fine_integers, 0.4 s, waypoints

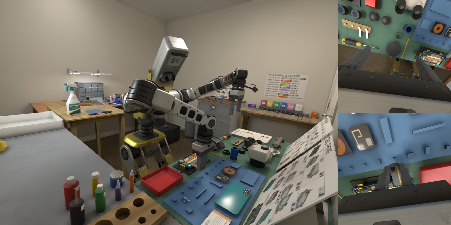R 423 -123 53, 0 0 -100, -4 -100 0, 25. L 419 228 258, 0 0 -100, 0 -100 0, 110. Base. Camera 707 -707 430, -63 75 -22, 76 65 6
42254,-12307,5277,31410,-569,-50,2452,41918,22811,25755,31415,26,3,11000,0,0,0

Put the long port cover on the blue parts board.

50226,-12449,3958,31417,-396,-75,2240,41916,22785,25731,31413,25,-3,11000,-2,0,-3
